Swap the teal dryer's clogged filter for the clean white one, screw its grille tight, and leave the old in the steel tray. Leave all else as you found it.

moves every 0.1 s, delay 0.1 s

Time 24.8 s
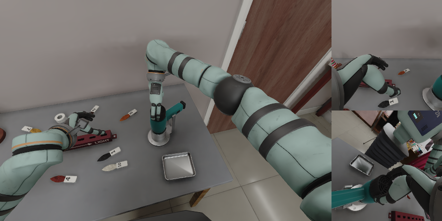C550 R494615349500600500489500401052t513507605i518572605m503571605e541564319 L446604326548577543567500425064t512499604i518422605m503422605e394607244

hold
R501498498500501500500t500510500i499493500m501497500
R501498498500502500500t501500500i500499500m500499500
R501499498500502500500t500499500i500501500m500501500
R501499499500502500500t500499500i500502500m500502500
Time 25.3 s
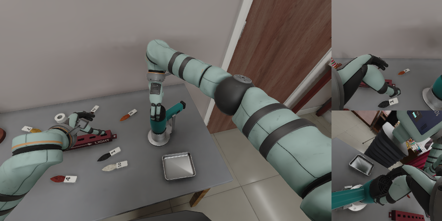C550 R494615349500600500487500401054t513505605i518572605m503571606e541564319 L446604326548577543567500425064t512499604i518422605m503422605e394607244

R502498499500503500500t500499500i500502500m500503500
R501498498500507500500t500498500i500503500m500503500
R501499498500525500500t500494500i500507500m500507500
R502499499500544500500i500506500
R503499499500553500500
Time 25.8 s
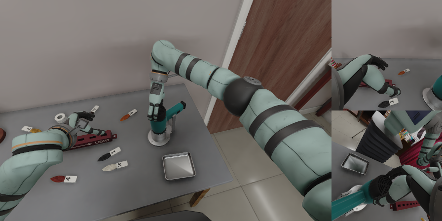C550 R494615349501600500460500408065t513501605i518578605m503577606e548566319 L447604326548577543567500425064t512499604i518422605m503422605e395607244

R503498499501555501500
R502498499501555501500
R501498499500555501500
R500498499500555501500
R500499499500555501500
